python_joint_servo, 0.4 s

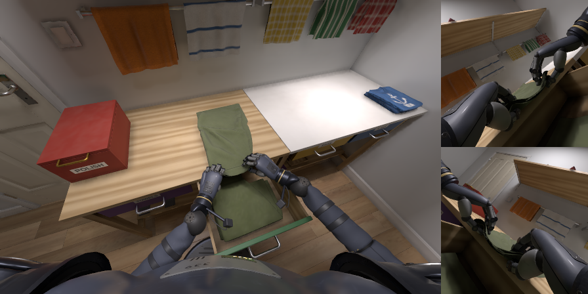R joints -4 40 -24 106 127 -24 -95, 460 -113 161, 45 60 -67, 40 53 75, 10, tips 16 33 124, 21 58 126, 4 58 125, -12 58 122, -27 60 110. L joints -16 14 -40 115 -67 -26 67, 422 -2 156, 70 -23 -68, -64 22 -73, 2, tips 17 -44 120, 21 -62 125, 4 -62 124, -12 -60 122, -27 -61 109. Torso joints 679. Base. Head 0 52. Camera 125 0 728, 62 0 -79, 0 -100 0
right.servo_j([-0.078, 0.697, -0.421, 1.845, 2.209, -0.425, -1.665])
right.gripper.move(0.010)
right.move_thumb(0.016, 0.033, 0.124)
right.move_index(0.021, 0.058, 0.126)
right.move_middle(0.004, 0.058, 0.125)
right.move_ring(-0.012, 0.058, 0.122)
right.move_little(-0.027, 0.060, 0.110)
left.servo_j([-0.282, 0.239, -0.706, 2.014, -1.178, -0.446, 1.173])
left.gripper.move(0.002)
left.move_thumb(0.017, -0.044, 0.120)
left.move_index(0.021, -0.062, 0.125)
left.move_middle(0.004, -0.062, 0.124)
left.move_ring(-0.012, -0.060, 0.122)
left.move_little(-0.027, -0.061, 0.109)
torso.move(0.679)
base.move(0.000, 0.000, 0.000)
head.move(0.001, 0.908)

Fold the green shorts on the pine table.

right.servo_j([-0.086, 0.701, -0.412, 1.850, 2.212, -0.429, -1.666])
right.gripper.move(0.000)
right.move_thumb(0.015, 0.039, 0.124)
right.move_index(0.021, 0.048, 0.125)
right.move_middle(0.004, 0.050, 0.126)
right.move_ring(-0.013, 0.049, 0.122)
right.move_little(-0.028, 0.050, 0.110)
left.servo_j([-0.289, 0.243, -0.707, 2.023, -1.175, -0.450, 1.169])
left.gripper.move(0.000)
left.move_thumb(0.019, -0.068, 0.109)
left.move_index(0.020, -0.042, 0.118)
left.move_middle(0.004, -0.053, 0.121)
left.move_ring(-0.012, -0.056, 0.122)
left.move_little(-0.027, -0.059, 0.109)
